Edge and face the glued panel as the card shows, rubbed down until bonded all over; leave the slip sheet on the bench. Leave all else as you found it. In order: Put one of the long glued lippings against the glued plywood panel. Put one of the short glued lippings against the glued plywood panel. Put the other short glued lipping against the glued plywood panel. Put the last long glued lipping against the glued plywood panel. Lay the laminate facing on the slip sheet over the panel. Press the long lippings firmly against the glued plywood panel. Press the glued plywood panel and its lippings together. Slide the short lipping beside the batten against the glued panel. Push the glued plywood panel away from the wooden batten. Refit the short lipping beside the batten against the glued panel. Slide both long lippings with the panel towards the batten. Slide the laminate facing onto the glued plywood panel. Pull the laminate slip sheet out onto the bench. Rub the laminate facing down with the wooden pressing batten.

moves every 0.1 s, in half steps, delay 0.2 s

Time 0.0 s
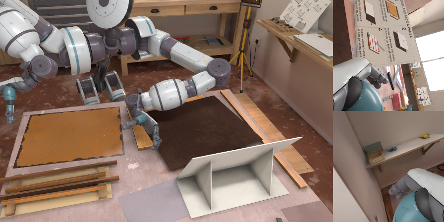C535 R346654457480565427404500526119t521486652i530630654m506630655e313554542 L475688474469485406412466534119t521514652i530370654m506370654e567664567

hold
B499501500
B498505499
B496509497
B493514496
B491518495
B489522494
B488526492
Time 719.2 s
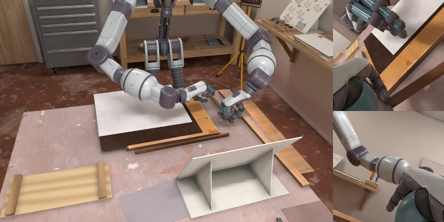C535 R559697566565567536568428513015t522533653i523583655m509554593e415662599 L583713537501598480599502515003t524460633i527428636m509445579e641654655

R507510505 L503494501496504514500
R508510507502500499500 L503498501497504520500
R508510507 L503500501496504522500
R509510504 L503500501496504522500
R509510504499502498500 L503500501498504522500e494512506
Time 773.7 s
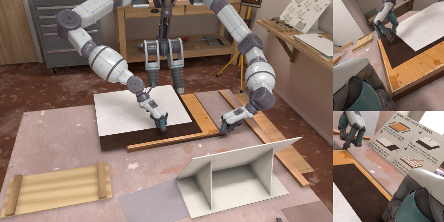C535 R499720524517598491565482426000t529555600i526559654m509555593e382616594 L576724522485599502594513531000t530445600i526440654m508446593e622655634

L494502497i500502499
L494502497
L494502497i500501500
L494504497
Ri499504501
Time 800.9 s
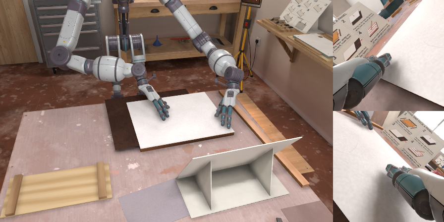C535 R486733576501597477556480419035t572628592i539677619m508690626e355674624 L587733563508598480527517595035t572372592i537323619m505310625e562678706

Lm501502502
hold
Rm499493507
Lm501505505
Li502504505m501505506
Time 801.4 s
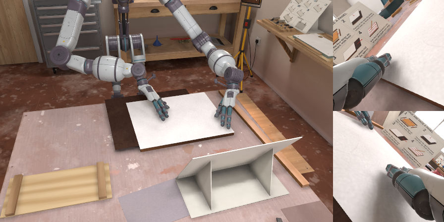C535 R485733576501597477556481419035t572628592i538678619m507690626e355673624 L587733563507598480526518595037t572372592i537322618m506309624e562678706

Lm501506506
Rm500493507 Li502504505m501506506
R496518500i499494506 L498516501m501506506
Rm500492507 L497516504i502503504m501506507
R495518503 L498516505i502503503
Rm500492508 L498516505i502503503m501507508
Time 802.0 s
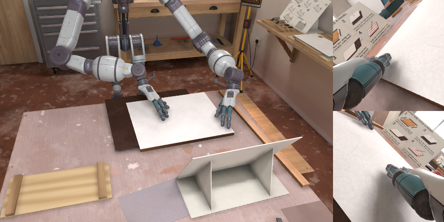C535 R485733576501597477556481419035t572628592i537678619m506690625e355673623 L587733563507598480526518595036t572372592i537322619m506310624e562678706

R495518503m500491509 L498516505i502505505
R493518504i499493508 L498518505i502505505
L498518505i502504504
R495518503m500491510 Li502502502
L500520504i502502501
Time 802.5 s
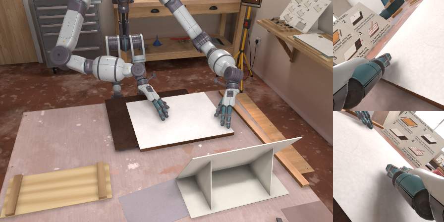C535 R485733577501597478556481419035t572628592i537678619m506690625e354673624 L586733564507598479526518595034t572372592i538324621m507311627e562679707

Li502502501m500505505
Rm500491510 Li502502500
Ri500492508 Li502501499m500504505
Li502501498
Rm501492509 Li501502500
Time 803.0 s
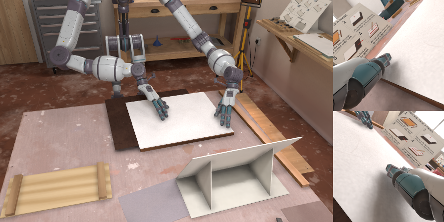C535 R485733577501597477556481419035t572628592i537678619m506690625e354674624 L586733564507598479526518595036t572372592i538322618m506310625e562679707

Rm501492509
L500514500i500502502
R497518499i501493508 L501516497i500502503
R499518498
L501516497i499502504
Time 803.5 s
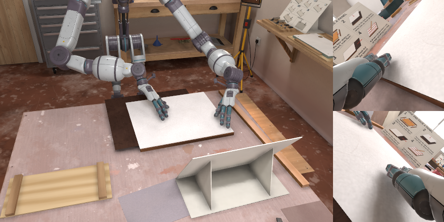C535 R485733577501597477556481419035t572628592i537677620m506689626e354674624 L587734564508598479527518595036t572372592i539323617m506309624e562679707

R500520496 L503516494
R502520495 L502518492i499499500
R502520495i501494506 L502518492i499501502
R502518495m501493507 L503518494i499502503
Li499503504
R501520497i501495505m501494506 L503516496i499504505m499507507
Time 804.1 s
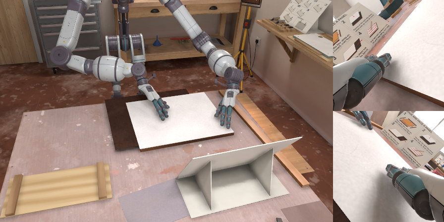C535 R486732576501597477555480419034t572628592i537676621m506688627e355674624 L587734563508597479527518594036t572372592i538321617m507309624e562678706

hold
Ri502496504m502495505 Lm499507507
R498518496 Li499504504m499507507
Ri502497504m502495505
Rm502496505 Lm499507508
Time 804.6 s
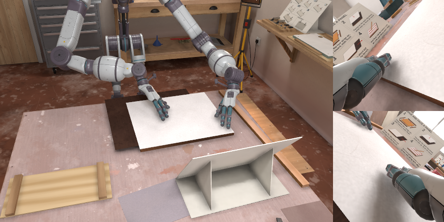C535 R486733576501597477555480419034t572628592i537676620m506688627e355674624 L587733563507597479528519594035t572372592i538323619m507311625e562678705

Ri502497504 Li498504504m499507508
Ri502497503 Li498504505
R501518497i502497503
Rm501495505 Li499505505
R498518501i501496504m501495505 L501518502i500504505
L500518504
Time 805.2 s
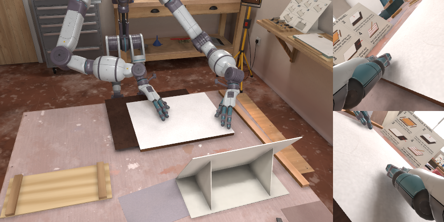C535 R486733576501597478555481419036t572628592i538678619m507690625e356674624 L587733563507597479527519594035t572372592i537323619m506311626e562678705

R496516502i501495505m501494507 L501518506
R497516504 L500518509
R496518505i501494506m501493508 Li500504504m501507508
R496518505508498507500i501494507 L499518507i501504504
Rm501492509 L499518507i501504505m502508508
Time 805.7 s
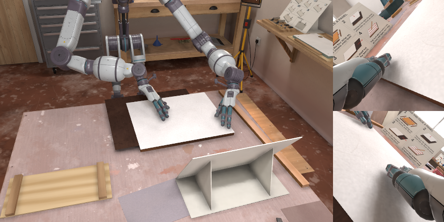C535 R486733577501598478555481419037t572628592i538679617m507691624e355674624 L587733564508598479527518595036t572372592i536322619m505310625e562678707

L501516506i501505505m502508508
Ri501493508m501491509
Li502504504
Ri501493508m500491510 L500520504i502504505m502507508
Ri501493508
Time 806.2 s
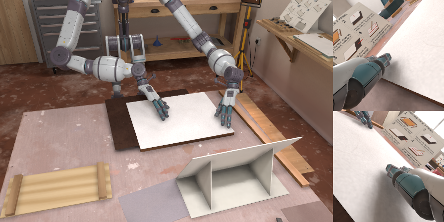C535 R486733577501597477556481419036t572628592i538678618m507691624e355674624 L587733564508598479526518595035t572372592i537323619m506310625e563678707

Ri501492509m500491510 Li501505506
Rm501490510 Lm502508509
R496518502 Lm502509509
L499518503
hold
R498518501i501492508 L501518502511500499500i502505505
R497516499 L500518500
R497512499 L500520500i501505505
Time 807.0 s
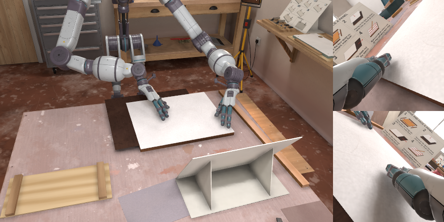C535 R486733577501597477556480419035t572628592i538678619m506690625e355674624 L587733564507598479526518595035t572372592i537322619m506310625e562678707

R497508499m500491509
R499502498m500491509
R499496498 L500520500
R500492500m500494507 L500522500
R500486500 L499522503i500504504
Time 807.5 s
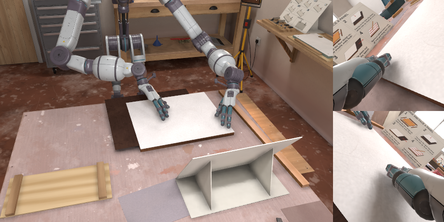C535 R486731576500598478556482419032t572628592i538674622m507686629e355673623 L587733564507597479526519595035t572372592i538323620m507311626e562679707

R500476500i499498502m500498503 L499524503i499504504
R498466496504502503500m500497503e500482482 Lm500507508
R488458490505508502500i499506494m500505495 L499524503i499504505
R474458485509514500500i500507493m500507492 Li499505505
R453464471512526498500i500506494 Li499504505m500507508
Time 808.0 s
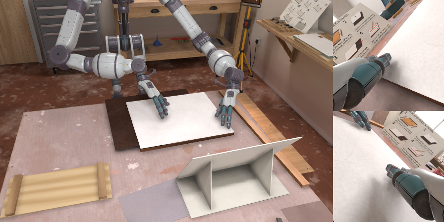C535 R484723576498598481554486417028t572628592i538671626m507682634e355670620 L587734564507597478526519595035t572372592i538323619m507311626e562679707

R433468459514538497500e475490500
R420470452517544498500e470488500
R415470448519546497500e470488500 Lm500506507
R413472447519548497500e472488499 Lm500506506
R413472447519548497500e475488500 Lm500505506
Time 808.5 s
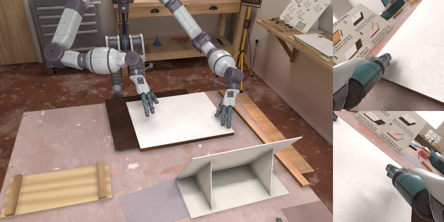C535 R468714567498600494527495404035t572628592i538677620m507689626e347667620 L587734564507597478526520594035t572372592i538323619m506310626e562679707

R411472448518548500500e478486498
R411472448518546500500e480484497 Lm500506506
R413472447519546497500e482486496 Lm500506507
R413472447519548497500e484484495 Lm500506506
R415474450517546498500e487486493 Lm500505505
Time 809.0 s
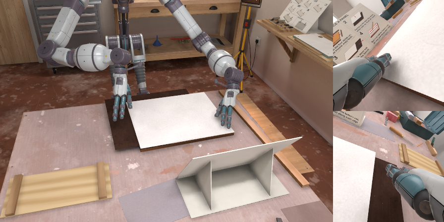C535 R442704553504599514479514403035t572628592i538677620m507689626e340663620 L587734564507597478526520594035t572372592i538322619m506310626e562679707

R424476455515540499500e489486492 Lm501507506
R443486465512530501500
R464490476507520501500 Li500505506
R484496488 Lm501508508
R495500496501502502500
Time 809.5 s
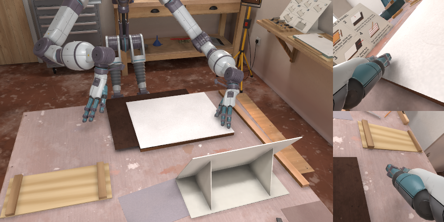C535 R425698544513596523451526417035t572628592i538677620m507689626e338660619 L587734564507597478526520594035t572372592i537322619m506310625e562679707

R501502497 Li500505505m501509509
hold
Lm501509509
Li500505505
R503504496 Lm501509510
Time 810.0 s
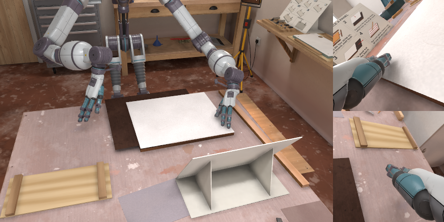C535 R424698543513596524449527418035t572628592i538677620m507689626e338660618 L587734564507597478526520594035t572372592i537323619m506311625e562679707

R504504495
Li500505506
Lm501508509
Lm501507508
hold
Rt504498501i499498502
Rt523478514i497488513m499492507
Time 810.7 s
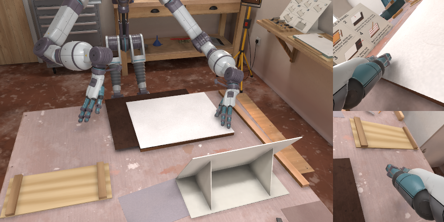C535 R424698543513596523449527418035t573628592i538677620m507689626e338660618 L587734564507597478526520594035t572372592i538323619m506310626e562679707

Rt526443536i495475522m499477518
Rt501408555i494465527m499459524
Rt449391550i495467521m500460518
Rt431413527m500470510
Rt442447506i499487505m500481504
Rt472475496m500489502
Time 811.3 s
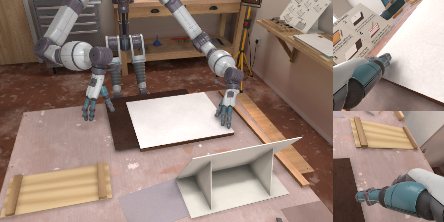C535 R424698543513596524449527418097t567524653i531638650m506645652e338660618 L587734564507597478526520594035t572372592i538323619m506310626e562679707

Rt488490497i500497501
Li500506506m501508508
R501504497500502500500t497506501i500492502m500497500 L498522505
R498504496501508497500t499510501i500489501m500494500 L496522514
R496504497504514495500t499513501i500487501m500491500 L492522527
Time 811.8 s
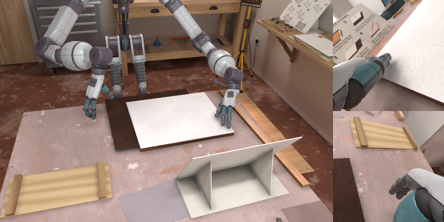C535 R424698542513596523449527418119t522487652i530628654m506630654e338660618 L587734564507597478526520594035t572372592i537323619m506311626e562679707

R493504499507522492500t500512500i500489500m500489500 L488520545
R489508501508530489500t500511500i500490500m500489500 L483520561
R487508500507536487500t500511500i500489500m500489500 L480520569i502507508m503509510
R486508499507538487500t500511500i500489500m500489500 L480518572i503507508
R487508500509538486500t500511500i500489500m500489500e500514513 L478518573
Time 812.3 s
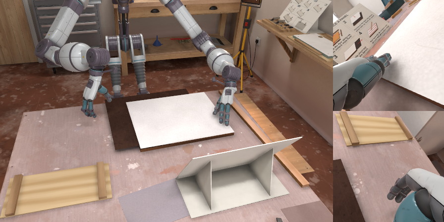C535 R422699542527593524434536434084t522507653i530609655m506614654e339664621 L584734575507597479525519595036t572372592i536322618m505310624e563680720

R487508500509536486500t500511500i500489500m500489500e488498507 L480518572i503507508m504510510
R486508499509536486500t500510500i500489500m500489500e474482498 L477518571i503507508
R486508499509538486500t500509500i500489500m500489500e466474496 L477518571
R487508500509538486500t500508500i500489500m500489500e465474498 L478520573i503507507
R487506500509536486500t500509500i500490500m500489500e476488506 L480518572i503507507m504509510
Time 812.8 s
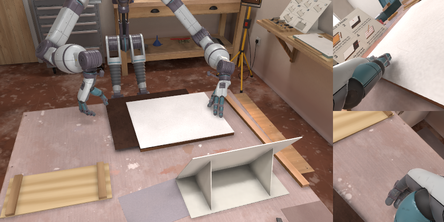C535 R419701542547586518422550464051t521522653i530591655m506597654e335663623 L578734593507597479525519595035t572372592i537322619m505311626e564679739

R488508499510532488500t500509500i500495500m500489500e489508513 L477518571
R492512502508528489500t500499500m500499500e499518514 L477518571m504508509
R498514501505520493500t500503499i500495499m500499499 L480518572
R504514498503510496500t500501500i500498500m500498500 L480516572e500482555
R510518497t500504500m500495500 L477516571e495482555
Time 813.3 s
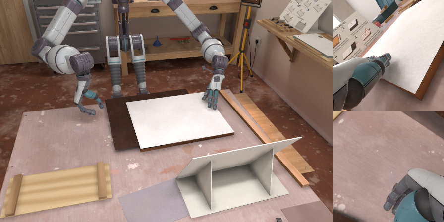C535 R416703542560579508421561490034t521530653i530582655m506587654e332664625 L573734611507597479525519595035t572372592i538323620m507310626e563676758

R511520499t500503500 L477518571e495480555
R511520499i500499500m499500500 L480516572m503508508e497478554
R509522500t500499500i500501500m499500500 L480516572e496478552
R511518499t500499500i500501500 L478516569e494478548
R511518499t500504499i500498499m500498499 L480514560m502508508e495478541
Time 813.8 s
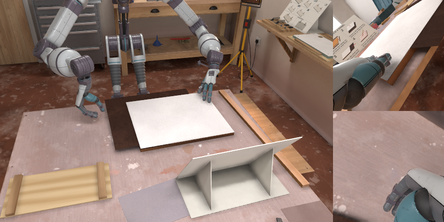C535 R419708542561579508421561491027t522534653i530580655m506583654e334666626 L569734627507597479525519595035t572372592i538323620m507311626e559671775

R511520499t500509498i500494498m501497499 L486514546e499482528
R511520499t501511498i500492498m501496499 L492516532i501505506e503488514
R511518499i500495499 L496516518510504497500e507494501
R509520500t499494502i500505502m500502501 Le508498494
R509518500t499492502m500502501 Li502505506
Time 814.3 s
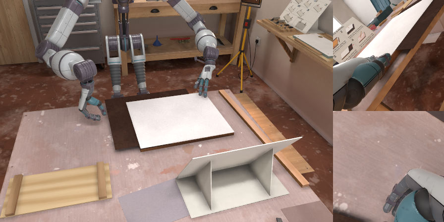C535 R422713541561579508421561491013t522543651i530573653m506579653e336667626 L565734638507597479525519595035t572372592i538322619m506311626e557668784

R510518497 Li502506506
R511518499i500502500
R509516500 Li502507506
R506512499 Li502506506
R504508500
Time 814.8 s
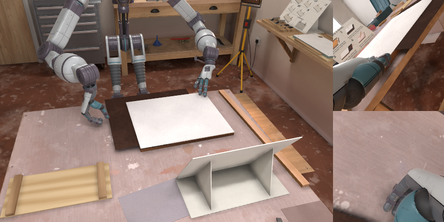C535 R424717541561579508421561491025t521535653i530580655m506581654e339669626 L565734638507597479525519595035t572372592i538323619m506311626e557668784

L498514505
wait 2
Li501505506
hold
R500500500
R498500501
Lm502507508
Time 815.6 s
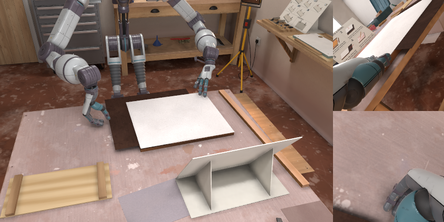C535 R424718541561579508421561491025t521535653i530580654m506581654e339669626 L565734638507597479525519595035t572372592i538323620m506311626e557668784

hold
R502500499
hold
R503502501 Lm503508508
R504504500
R509506500
R512506501
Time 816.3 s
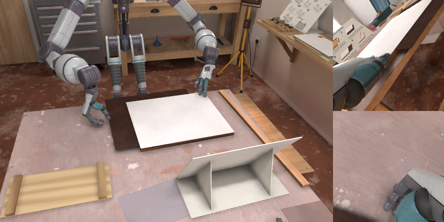C535 R424718542561579508421561491025t521535653i530580654m506581654e339669627 L565734638507597479525519595035t572372592i537323620m506311626e557668784

R513506502 Lm503507508
R513506502
R515506503
R517506502
R517504502 Lm503507507
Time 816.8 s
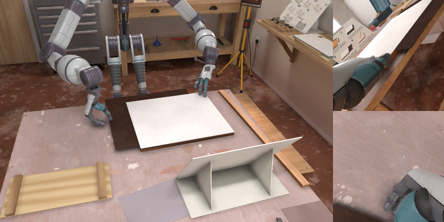C535 R428720542561579508421561491025t521535653i530580654m506581654e341671626 L565734638507597479525519595035t572372592i537323620m506310626e557668784

R516502505
R516504505
R518504504 Li502506505
R518502504m499501501
R521504505
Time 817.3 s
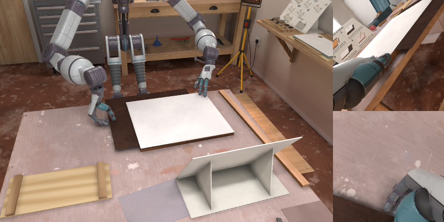C535 R431720543560579508421561491025t521535653i530580654m506580654e344671626 L565734638507597479525519595035t572372592i537323620m506311626e557668784

R521504505 Li501507507
R519502506
R516502505 Lm504507507
R513504502
R510504502
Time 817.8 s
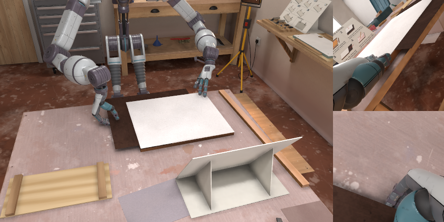C535 R436720545560579508421561491025t521535653i530581655m505580655e347672626 L565734638507597479525519595035t572372592i538323619m506311626e557668784

Li501507508
Rm501501500
Ri500498500
Ri500499500m501500500 Li501506507
R502502499500500496500t500504500m500496500 Li501505506
R500502500499500494500
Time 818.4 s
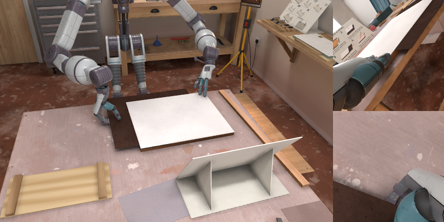C535 R437720545560579508421561491025t521535653i530582655m506580654e347673626 L565734638507597479525519595034t572372592i538323620m507311626e557668784

R497502499501500488500t500504500i500499500m500496500 Lm503506507
R495500498501500486500t500504500m500495500
R495500498500500484500t500504500m499500500
R493502499502500483500t500504500m500501500 Li501505505
R493500499502500483500t500504500
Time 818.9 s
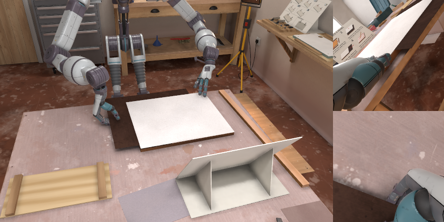C535 R437720545567574508427568492017t521540653i530581655m506575655e344674629 L565734638507597478525519595035t572372592i538323620m507311626e557667785

R493502499502502483500t500504500
R493502499500502484500t500504500 Lm502506507
R494502497500500487500t500504500
R495502498500500491500t500503500
R496502497t500503500 Lm502505505
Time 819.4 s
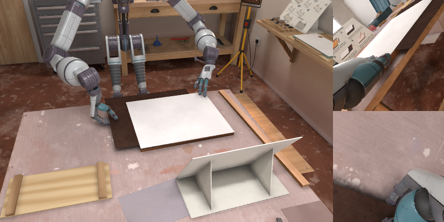C535 R435719545578562509438578493011t522546653i530581655m506574654e340676633 L565734638507597478525519595035t572372592i538323619m507310626e557667784

R494504497t500503500
R489504497t500502499i500496499m500499500
R486502496t501510496i500490498m500497499 Lm502506506
R484502495t502520491i499484495m500494497
R486502496t503524489i499484494m500492496 Lm502506507
